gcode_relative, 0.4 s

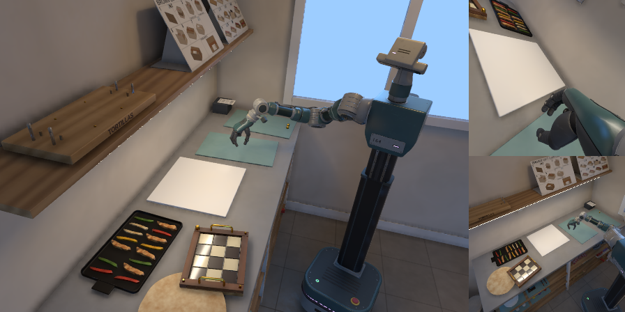R 167 -664 122, 0 0 -100, 79 -61 0, 32, tips 15 23 124, 24 70 125, 6 70 125, -10 40 66, -21 39 59. Base. Camera 1450 174 1009, -70 -48 -53, -58 81 3

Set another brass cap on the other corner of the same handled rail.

G91 G1 X-1.0 Y0.0 Z0.2 A0.0 B0.0 C0.0 S32.6
M100 (base) -97.8 -5.2 -13.4
